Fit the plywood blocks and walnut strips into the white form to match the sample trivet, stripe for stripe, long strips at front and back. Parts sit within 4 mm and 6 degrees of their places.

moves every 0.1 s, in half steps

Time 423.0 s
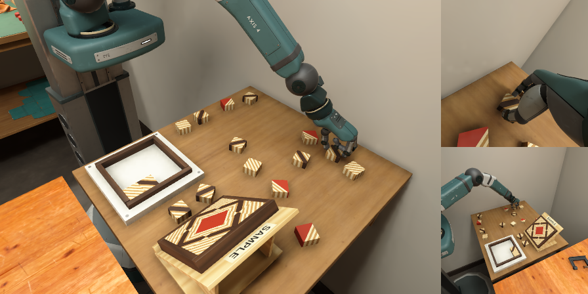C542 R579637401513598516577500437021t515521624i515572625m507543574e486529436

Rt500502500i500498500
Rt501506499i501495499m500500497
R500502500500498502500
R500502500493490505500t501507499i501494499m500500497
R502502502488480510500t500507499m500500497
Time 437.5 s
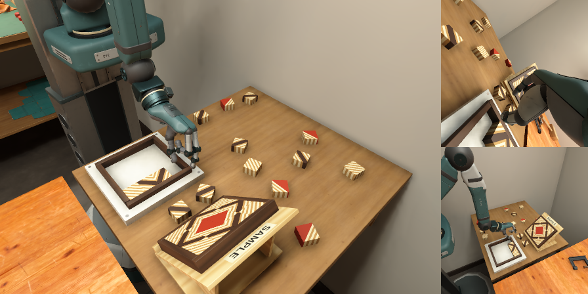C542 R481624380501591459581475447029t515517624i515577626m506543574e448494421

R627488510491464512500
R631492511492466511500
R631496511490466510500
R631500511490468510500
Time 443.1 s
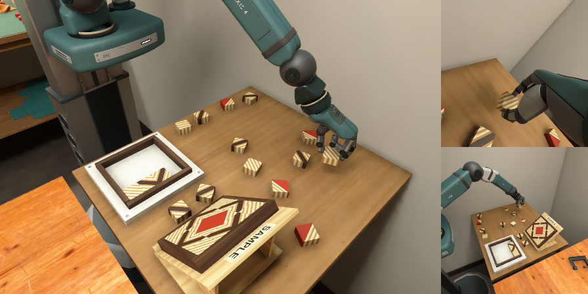C542 R565624385505600506581499442021t515522624i515571625m507545564e477517431

R375484503499506504500
R373488502499506504500
R372492504499506504500
R373494502499508504500
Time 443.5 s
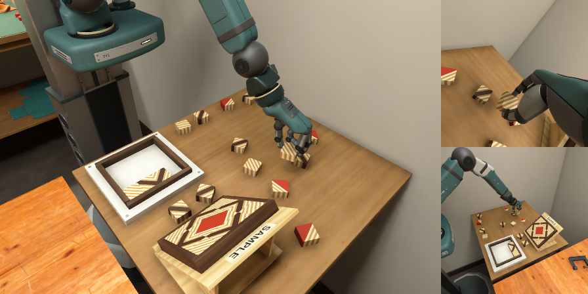C542 R539621386504600504578499437021t515522624i515571625m507545564e466501431

R375496503499510504500
R373498502499510504500
R373500500499512504500
R371502500499514504500
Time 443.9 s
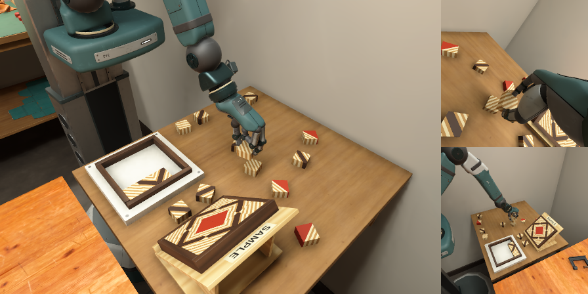C542 R513620387503600503573500431021t515522624i515571625m507545564e455491431

R371504500497514504500
R373508500497516504500
R373510500499518504500
R382514500499518504500
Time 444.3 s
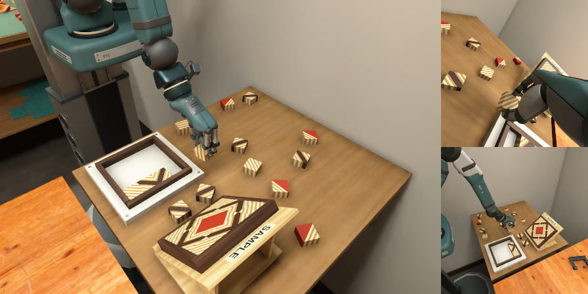C542 R487621388501600501564500423021t515522624i515571625m507545564e445486429

R398514499499516504500
R437510497499510504500
R474504497
hold
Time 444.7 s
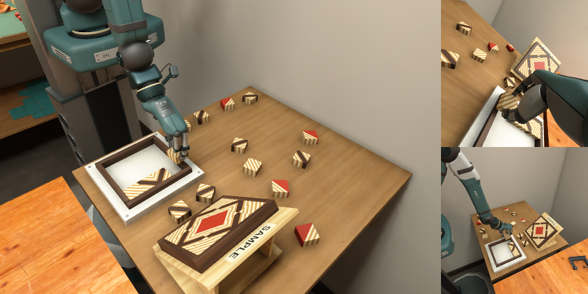C542 R473623388500600500558500419021t515522624i515571625m507545564e441485427

R498500498
hold
hold
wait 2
R500502500e506498489
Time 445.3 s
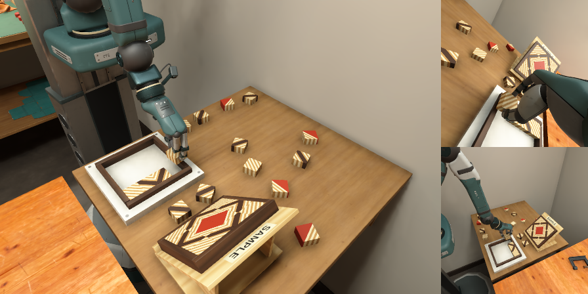C542 R473623388499600500558501419021t515522624i515571625m507545564e440485427

Re512496482
Re515496479
Re515496477
Re517494475
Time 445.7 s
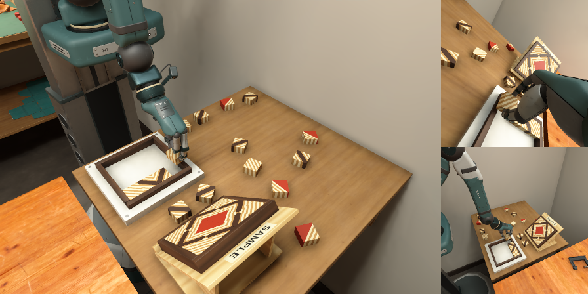C542 R473624388499600501558501419021t515522624i515571625m507545564e443484423

Re520494472
Re520496472
Re520496472
Re520498472
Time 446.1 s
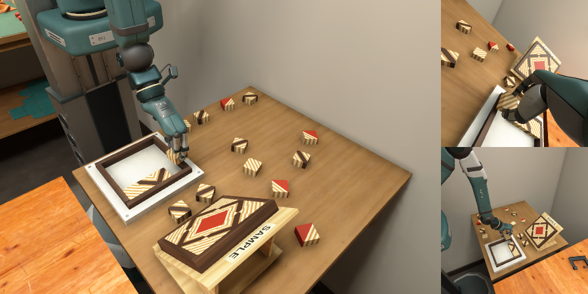C542 R473624388499600501558501419021t515522624i515571625m507545564e447483417

Re520498472
Re518498473
Re517498475
Re517498477
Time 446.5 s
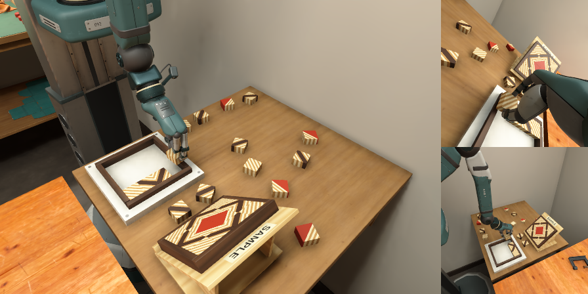C542 R473624388499600501558501419021t515522624i515571625m507545564e451483412

Re517500479
Re512500482
Re510500484
R500498500e509498488
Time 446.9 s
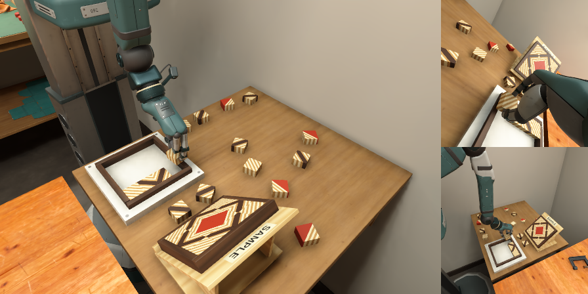C542 R473624388499600500558501419021t515522624i515571625m507545564e454483408

Re506498491
R500498500e504498493
Re503498495
hold
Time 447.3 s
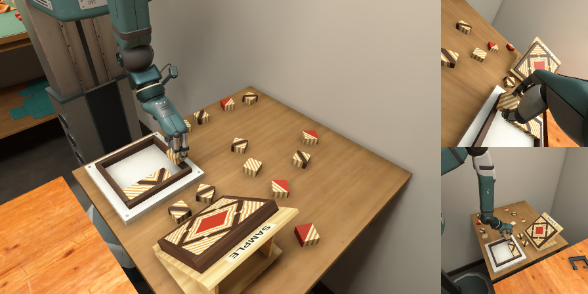C542 R473623388499600500558501419021t515522624i515571625m507545564e455482406

hold
hold
hold
R496500499500502500500
R480504500500504500500
